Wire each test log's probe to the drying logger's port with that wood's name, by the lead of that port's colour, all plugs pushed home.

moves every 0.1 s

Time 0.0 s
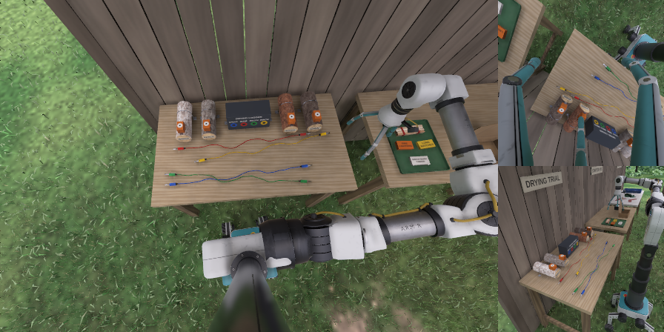C569 R621690355500600500401500484175t500404700i583548700m417548700e636628267

R499498499
R495496499501500498500t500506500i495497500m505497500
R490492499501500495500t500512500i490494500m510494500
R479485499502499489500t500512500i490494500m510494500
R468477499503499482500t500511500i491495500m509495500
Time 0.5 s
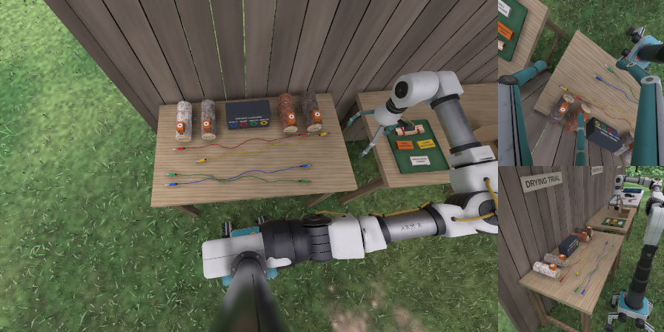C569 R617687355508600501402508484154t500417700i572542700m428542700e635626268

R459474499504498477500t500511500i490495500m510495500
R454475499505498475500t500511500i491495500m509495500
R459481499505498478500t500511500i491495500m509495500
R469488499504498484500t500511500i491494500m509494500
R483494499502499491500t500511500i491494500m509494500
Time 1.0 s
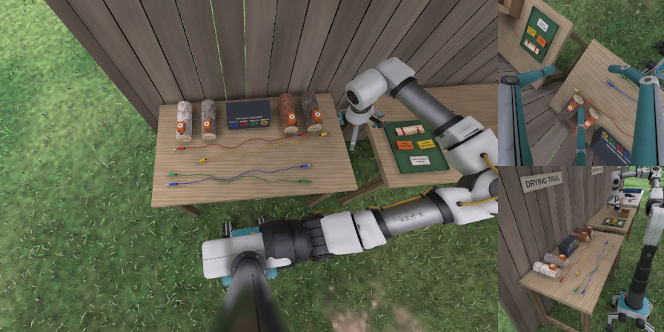C569 R604678355540591508410541483118t500435700i557533700m443533700e625603275

R493497499t500511500i490494500m510494500
Rt500511500i490495500m510495500
Rt500511500i490495500m510495500
Rt500512500i490494500m510494500
Rt500512500i490494500m510494500
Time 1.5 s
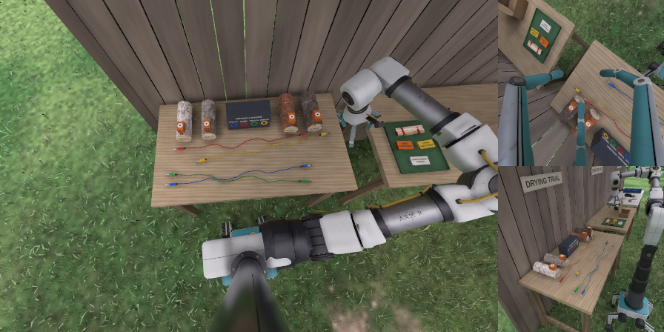C569 R603678355541591508411542483082t500454700i542524700m458524700e623601276

Rt500512500i490494500m510494500
Rt500512500i489494500m511494500
R497498497t500512500i489494500m511494500
R497497497t500513500i489494500m511494500
R497497497t500506500i489494500m511494500
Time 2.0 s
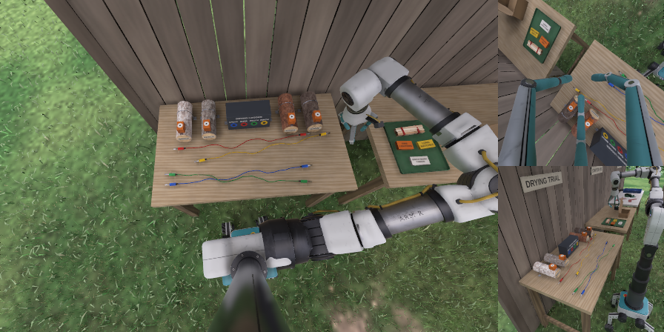C569 R603678355541591508411542483042t500475700i525515700m475515700e623601276

Rt500505500i495497500m505497500
Ri499499499m501499499
Rt500510498i491495497m509495497
Rt500501500i498499500m502499500
R499500499t500498500
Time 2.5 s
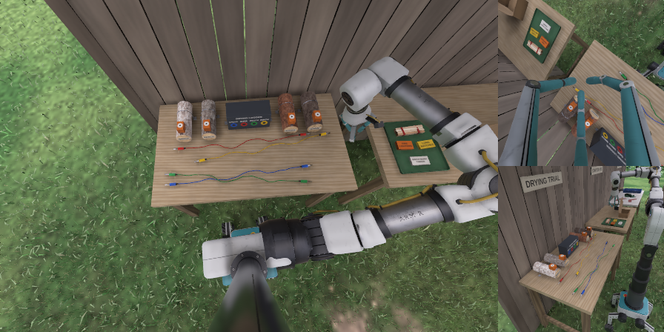C569 R602678355541591508411542483026t500481699i517510699m483510699e623601276

R499503499e502506498
R499507499e501508497
R499512499e500512497
R498517499e499517497
R498522499e500522497
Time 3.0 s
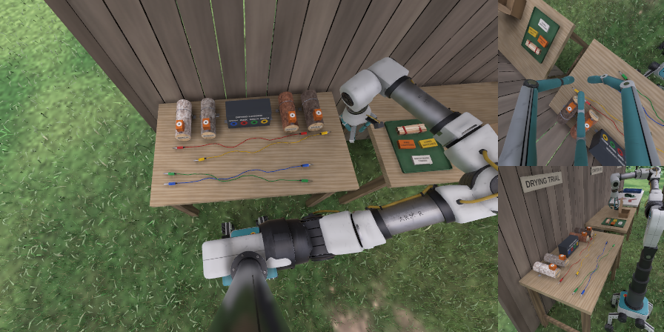C569 R603678355541591508411542483031t500477699i519511700m481511700e622598276

R499526498e500525497
R499529498e501527498
R499530499e501527499
R498528499e501527499
R499527499e501527499
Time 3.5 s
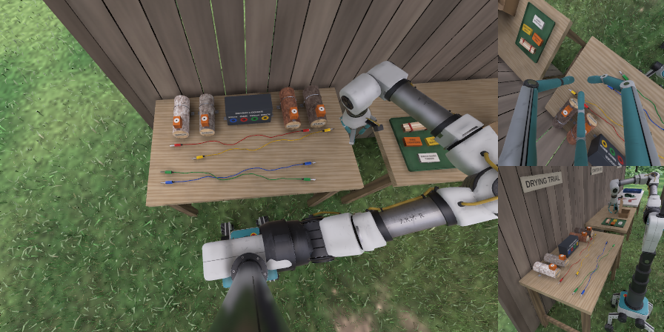C569 R603679353541591508411542483031t500477699i519511700m481511700e621596274

R499524499e502528499
R499524499e502528499
R499524499e502528500
R498524499e502527500
R498523499e502526500
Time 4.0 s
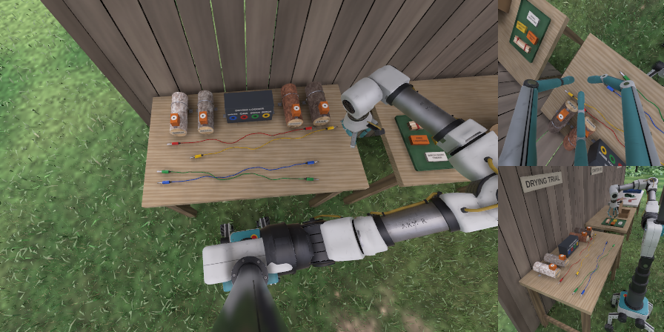C569 R604680350541591508411542483031t500477699i519511700m481511700e622596270

R499523499e502526500
R499523499e502526500
R499522499e502526500
R499520499e502526500
R499520499e502526500
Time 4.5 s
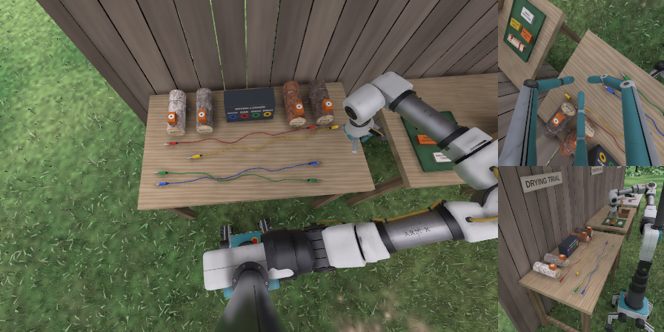C569 R604680344541591508411542483031t500477699i519511700m481511700e622596265

R499521499e502526500
R499522499e502527501
R499522499e502527501
R498522499e502527501
R498523499e502527501
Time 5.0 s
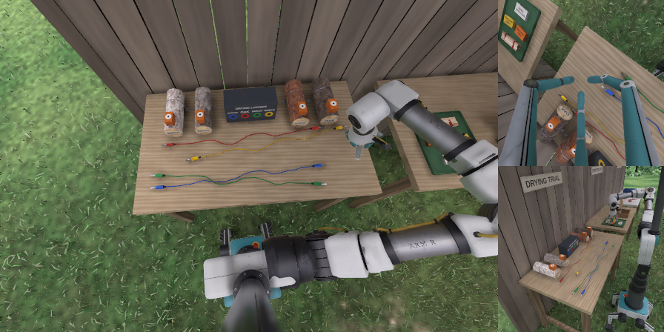C569 R606680337541591508411542483031t500477699i519511700m481511700e624596258

R499523499e502527501
R499521499e502527501
R499521499e502527501
R499521499e502528501
R499523499e502528501
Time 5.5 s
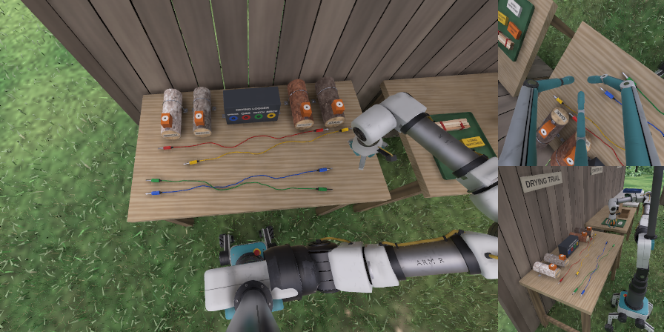C569 R607680327541591508411542483031t500477699i519511700m481511700e626596248

R499522499e502528501
R499522499e502528501
R499521498e502528500
R499522498e501528500
R499520498e501527499
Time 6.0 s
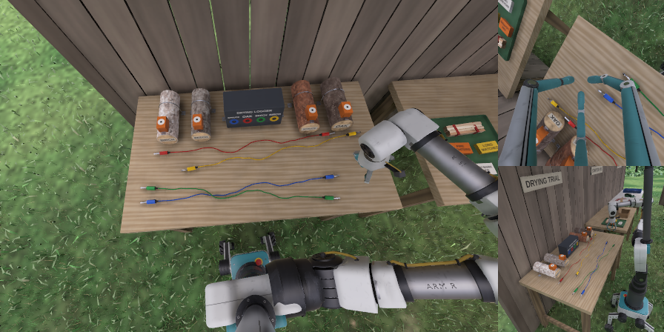C569 R609679314541591509411542483031t500477699i519511700m481511700e628596235

R499516498e500526498
R499511498e499522497
R499507498e499515497
R499502498
R499499498
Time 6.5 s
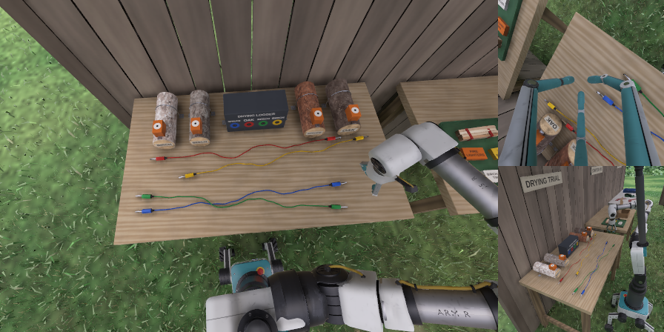C569 R611675304541591509411542483031t500477699i519511700m481511700e629595223

hold
hold
hold
hold
B500501498
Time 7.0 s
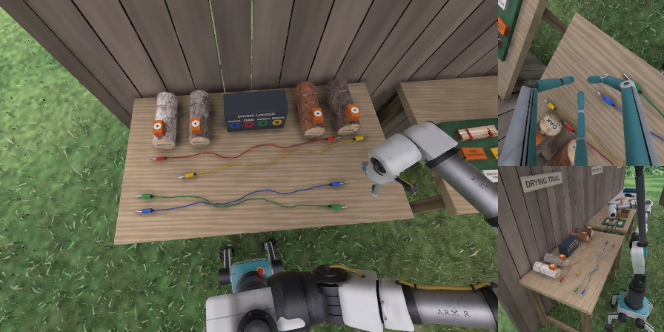C569 R611675304541591508411542483031t500477699i519511700m481511700e629595223

B502508488
B506519472
B510531455
B512540443
B513543439
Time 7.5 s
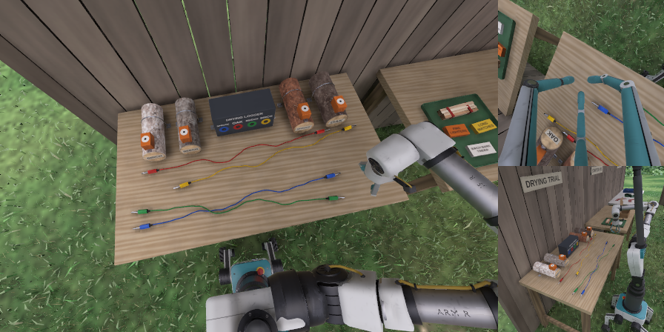C569 R608675303541591508411542483031t500477699i519511700m481511700e627594226

B513540442
B511532451
R504502501500500500500 B507521465
B503508484
hold
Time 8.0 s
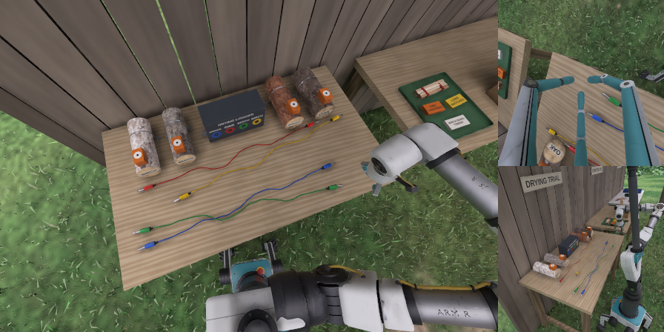C569 R613675305542590509411543483031t500477699i519511700m481511700e632596224

hold
hold
hold
hold
hold
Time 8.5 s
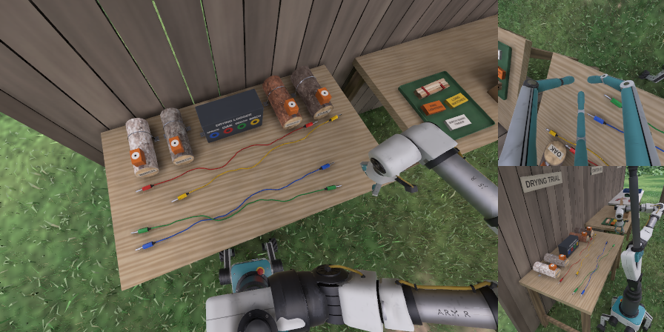C569 R611675304541591509411542483031t500477699i519511700m481511700e629595223

hold
hold
hold
R492500498501500498500
R481502498501500495500
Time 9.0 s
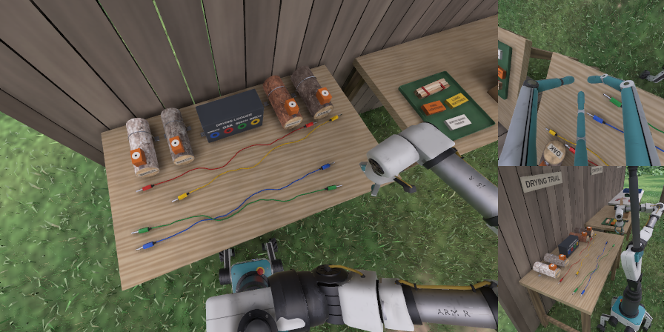C569 R610675304543590509412544483031t500477699i519511700m481511700e628595224

R464504497502499491500
R449507497502499487500
R437510496503498485500e454465563
R430513496503498484500e448474579
R430515496503498485500e443488588
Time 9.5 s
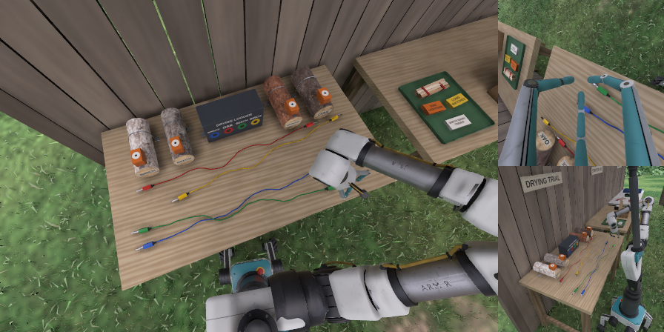C569 R587679303561578513423562483031t500477699i519511700m481511700e611580245

R432517496503498485500e436499591
R443522496503498487500e444514586
R457527496503499490500e462537581
R477531498502499493500e483547566
R492533499501500496500e494546549
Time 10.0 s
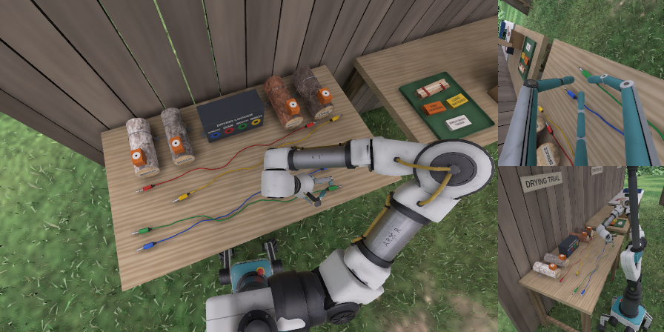C569 R569689302573566518436575485031t500477699i519511700m481511700e589587282

R500528499501500497500e499534532
R501520499e500524520
R500510499
hold
hold
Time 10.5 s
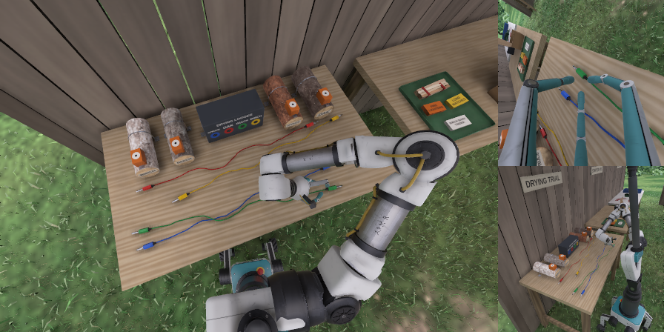C569 R570696302575564518438577485031t500477699i519511700m481511700e587597291

hold
R503501499
R507503500
R514507502
R520509504
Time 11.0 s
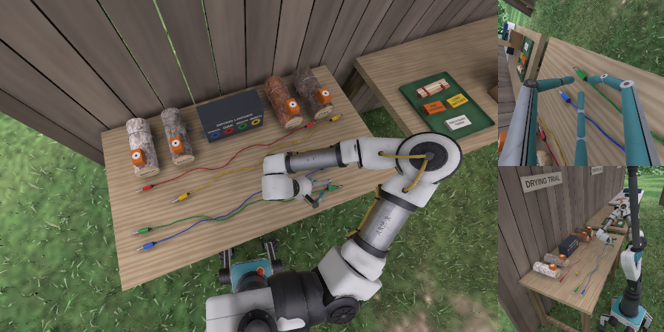C569 R572697303574564518437577485031t500477699i519511700m481511700e589597291

R524512504
R525513504499500500500
R521513503
R515512502e516513498
R509511501
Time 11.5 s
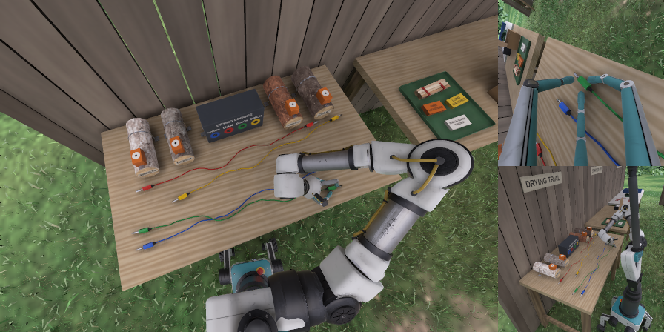C569 R582704305574565517437576484031t500477699i519511700m481511700e598601288

R505510500
R502508499
R501505499t500503500i498498500m502498500
R500503499t500505500i496497500m504497500
R500503499i496498500m504498500
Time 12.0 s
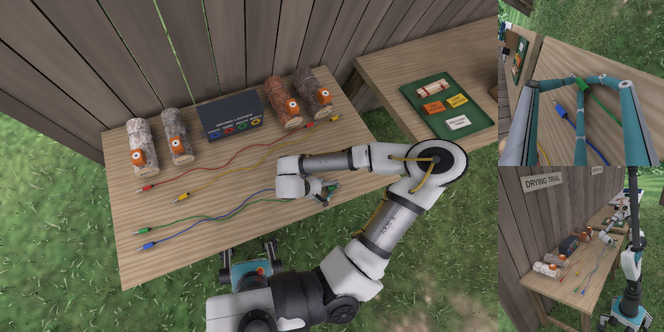C569 R584707305574564517437576484026t500480699i517509699m483508699e599604290

Rt500505500i495499500m505499500
R499502499t500505500i496499500m505500500
R499502499t500505500i495500500m505500500
R500502499t500505500i500503500m500503500
R500502499t500502499i497502499m503502499
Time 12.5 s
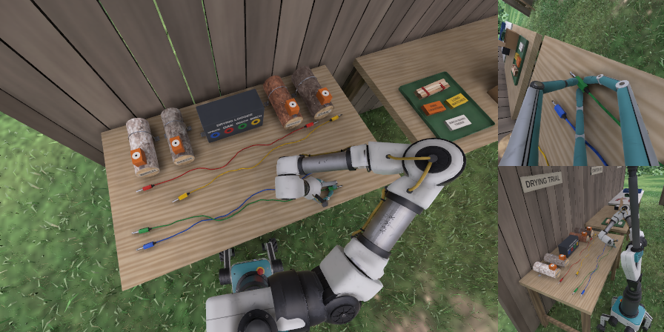C569 R584708305575564517438577485016t500487700i514505699m486505699e598605290

Rt500505498i492499498m508499498
R500501499500501500500
Ri493500499m508500499
R500501499
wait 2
R500498499
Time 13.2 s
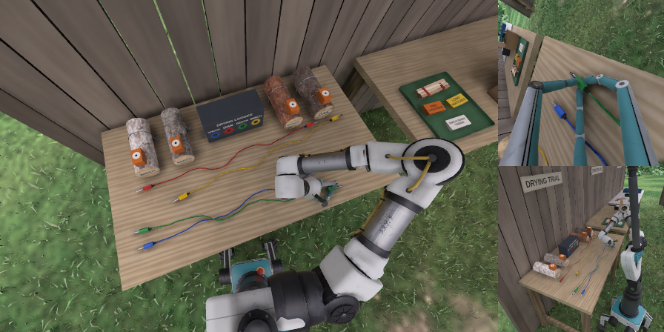C569 R584708305575564517438577485015t500487699i513504699m487504699e598605291

R499494499
R496485500500498500500
R491476502501495500500t500503499i492498498
R481466507501489500500t500501500m507497498
R471461512501483500500
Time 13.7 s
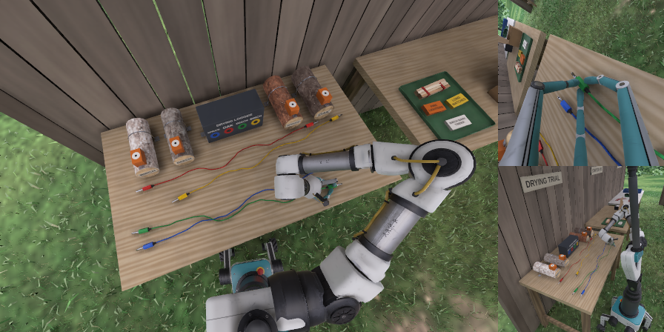C569 R581701306573564521438577482014t500489698i514506699m487506699e598600287

R461460518501478499500e487475490
R455462520502474499500m508498497
R453472520502471499500e490489497
R453481519502469499500m508499497e495499502
R453491518501469499500i492499498e496503506
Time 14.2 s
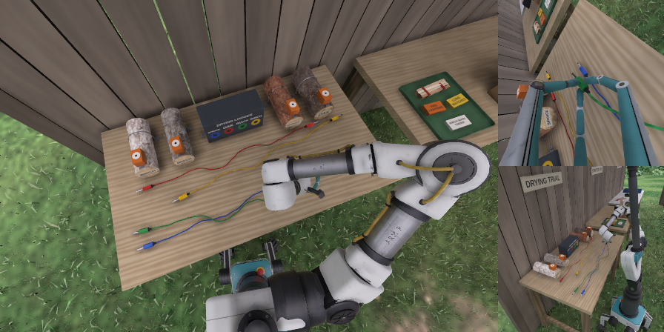C569 R564687316562563547449578463014t500489699i514506699m487505699e592591284

R453496518501469499500e499508509
R453498518502469500500e504511508
R454500518502469500500i492498497e509514507
R455500518502468500500e516520506
R455500518502468500500e520520503
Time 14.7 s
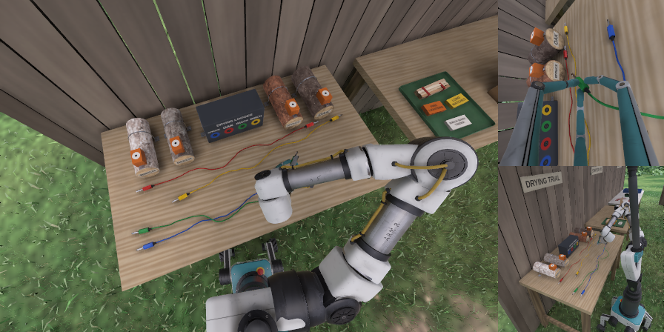C569 R539686327531561573475579444014t500489699i514506699m487506699e591595288

R455499519502468500500e522518499
R455499520502469500500
R456500521502470500500
R459501522502472500500i491499498
R464504523502476500500
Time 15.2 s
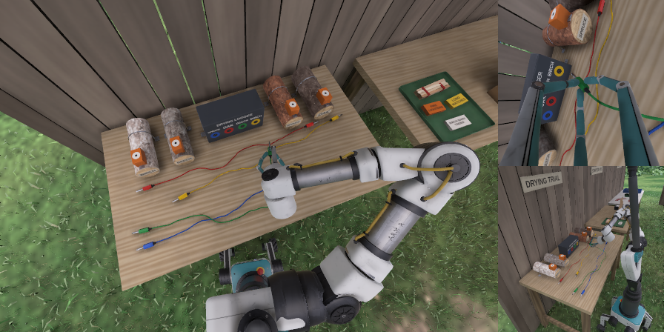C569 R517687337495560580502580440014t500489699i514506699m487506699e599601288

R468507525501481500500m508499498
R471510527501485500500t500500499
R474511529501487500500i491498497
R477511527501489500500
R479510525501490500500t500500501
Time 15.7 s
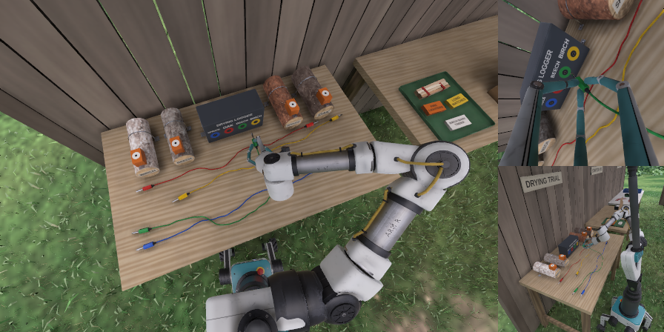C569 R504691348477559578516581444014t500489698i513506700m487506699e599606291

R484508519500493500500
R488505513500495500500
hold
hold
R499499499
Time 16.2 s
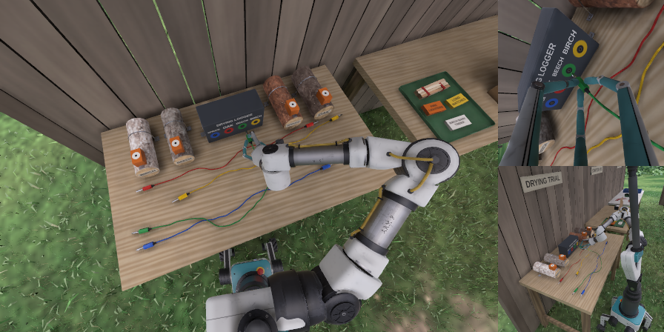C569 R498694355471559576521581445014t500489699i513506699m487506699e597608293

R499499499
hold
Rt500502499i489497496m511497497
R497500501i488496495m512496496
R496501503t500502499i487496495
R494502505i488497496m511497496e498510506
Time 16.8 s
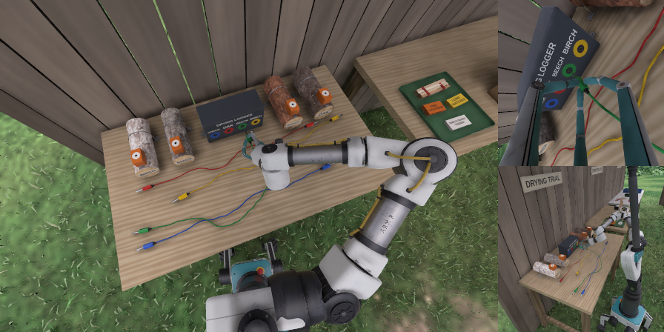C569 R498694356471558576521581445013t500489698i513506699m487506699e597608293

R493502507501500500500e499512507
R493502507e500516508
R494501507m512498497e499514507
R495500506e499510505
R496500505e498507504
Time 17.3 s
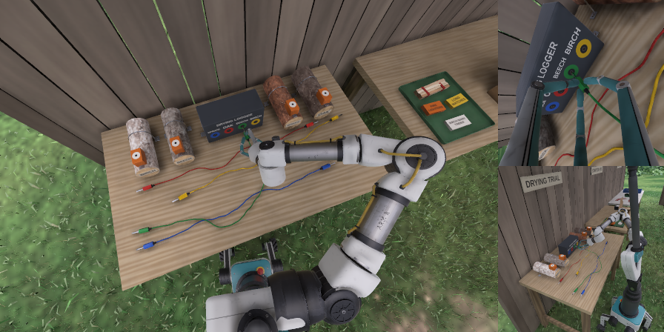C569 R495696359471558576520582446013t500490698i513506699m487506699e596613296

R496500505e497504503
R497499505e498503502
R497498505e498503502
R497498506e498503502
R496498506e497504503
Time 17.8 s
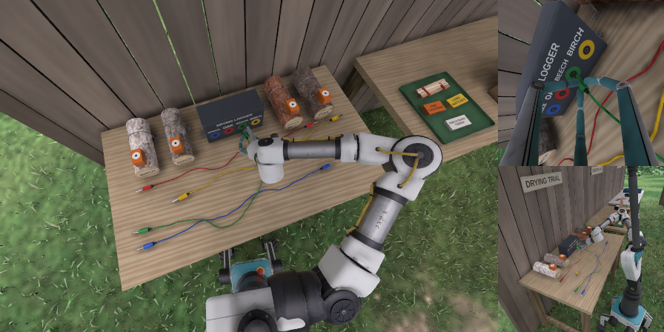C569 R494695362471558576520582446013t500490698i513506699m487506699e595613297

R497498507500501499500m512498496
R497497506
R497497506m512497496
R497498505
Rm512496496
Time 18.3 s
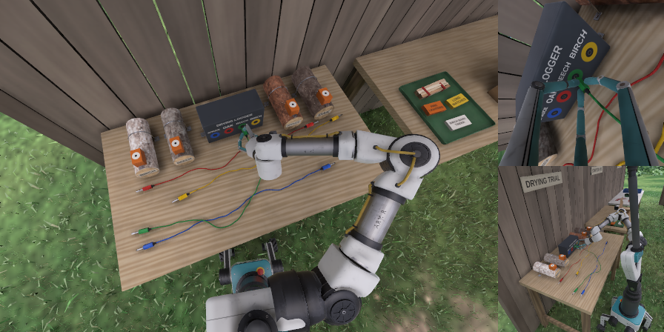C569 R493695364472558576521581445013t500490698i513507699m487507699e593613298

Ri488497496
hold
hold
R499499499
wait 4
R499499499
hold
hold
Ri491498497m509497497
Ri498499499m503499499
Rt500499500i501500500m499500500
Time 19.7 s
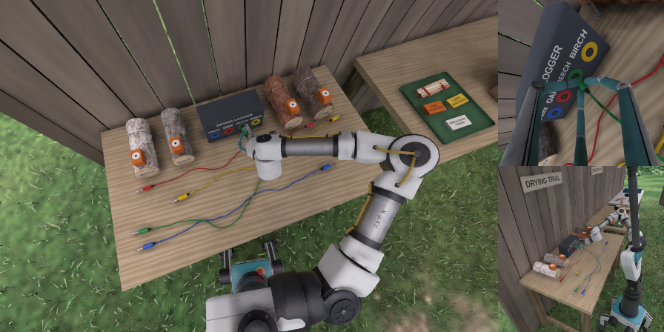C569 R493695364472558576521581446014t500490698i513507699m487507699e593613298

Rt500498500i501501500m499501500
Rt500497500i501501500m498501500
Rt500497500i502501500m498501500
Rt500497500i502501500m497502500
Rt500496500m499501500
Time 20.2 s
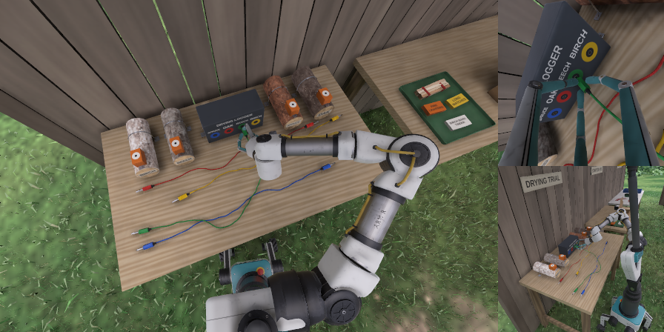C569 R493695364472558576521581446021t500486698i516509699m484509699e593613298

Rt500495501
Rt500496501i500501500
R500500498501500500500t500497501m500501500
R500502497505500502500
R501506496510499504500
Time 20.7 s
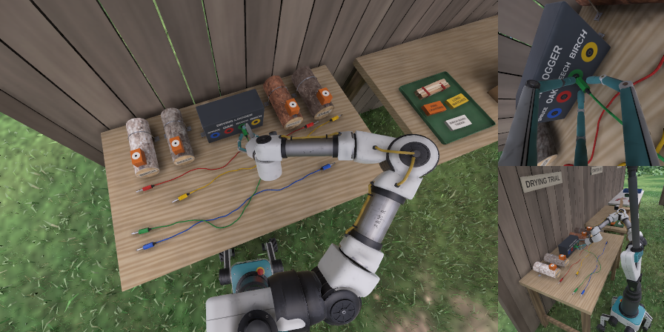C569 R493695364472557577520582447026t500481699i517510699m483510699e593614298

R501508495513499506500
R501507494513499506500
R500504495509500504500
hold
hold
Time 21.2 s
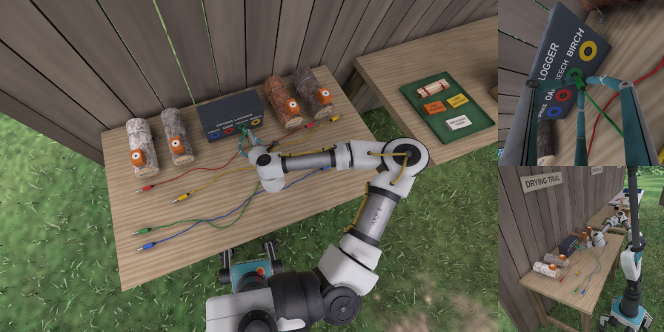C569 R494697363467542584514591460026t500480699i517510699m483510699e595622300

Rt500503500i498499500m502498500
Rt500504500i496498500m504497500
Rt500504500
Rt500499500i496498500m504498500
Rt500499500i496498500m504498500
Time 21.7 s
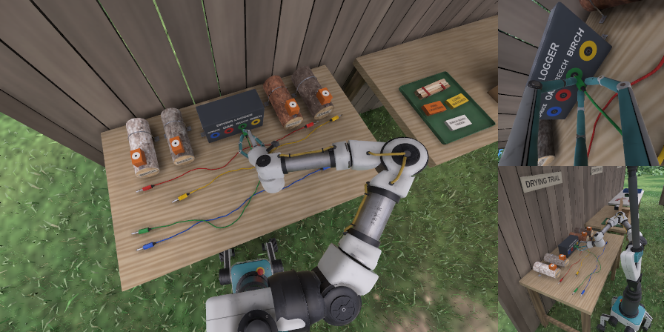C569 R494697363467542585514591460018t500483700i513508699m487507699e595622300

Ri496498500m504498500
Ri496498500m504498500
Rt500502499i498499499m502499499
Rt500519493i477487489m523487489
Rt500535484i459476474m542476474
R499498499t500543478i448470463m552470463
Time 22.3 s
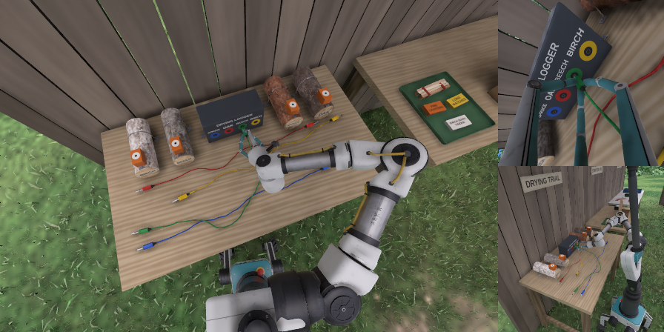C569 R494697363467542585514591461010t500486698i509505699m491505699e595622300

R498496502t500541480
R497495505t500539481m551470463
R496494508t500537482
R495495510
R495495512501500500500
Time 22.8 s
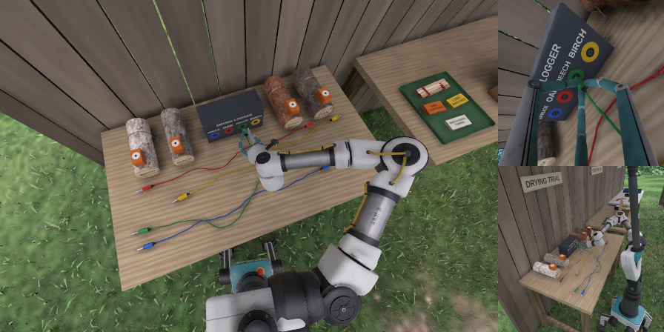C569 R493697365467543584515590460009t500489696i508507698m492507699e594621301

R494495513t500535484i449468463m552468462
R494495514
R494495514i450468463m551468463
hold
R495495510t500536482i450468464m550468464
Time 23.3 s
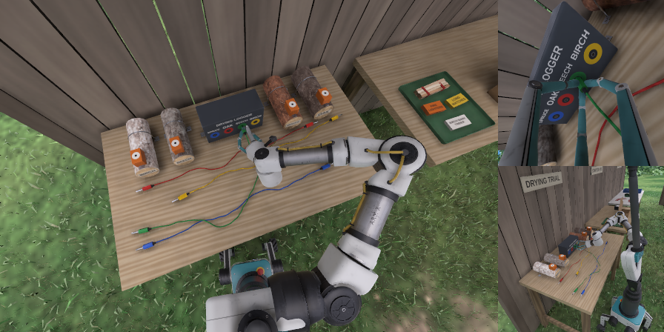C569 R491696368467543584515590460009t500491695i508509698m492508699e593621302

hold
hold
hold
R497496505t500533484i451467465
R499497501t500532485i452467466m548468466
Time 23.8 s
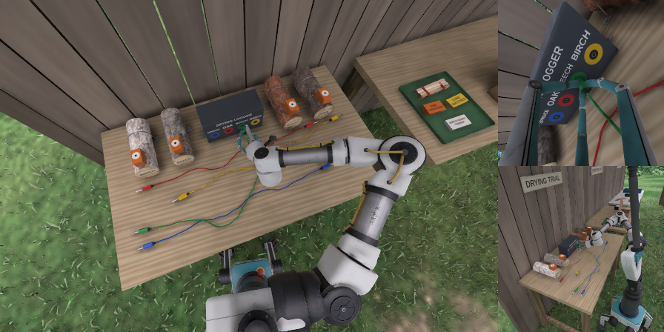C569 R491696368467543584515590460009t500492694i508510699m492509699e592621302

R500498498i453468467m548468467
R500498496t500524490i463475478m537475478
Rt500509497i486492495m514492495
Rt500501499i500501500m500501500
Rt500500499i501501500m499501500
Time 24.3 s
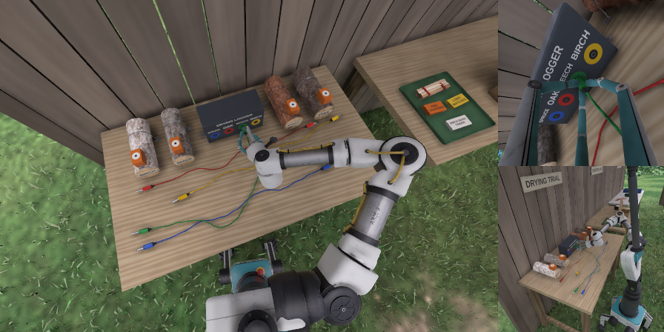C569 R492696367467542585515591461013t500490695i510511700m490510700e594621301

Rt500499499i501501499m499501499
Rt500498500m499500499
Ri500500499
hold
R500498498t500498500i502501500m497501500
R501495496t500495502i506501500m493502500
R502491493t500493503i507500500
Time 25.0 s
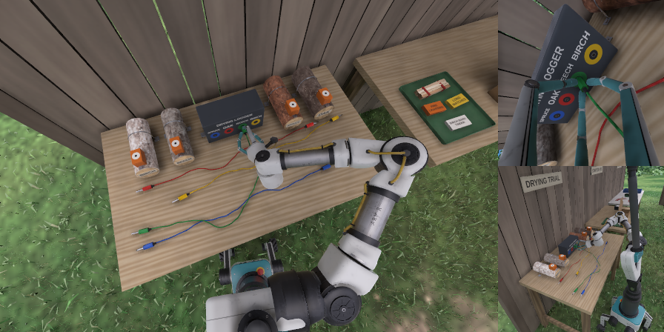C569 R493695366467542585515591461024t500484696i515512699m484512699e594621300

R504483487t500493504i505500501m495500501
R508475480500501500500
R514466473499503500500t500497501i501500500m499499500
R521461468498506500500
R529458466497508500500t500499500
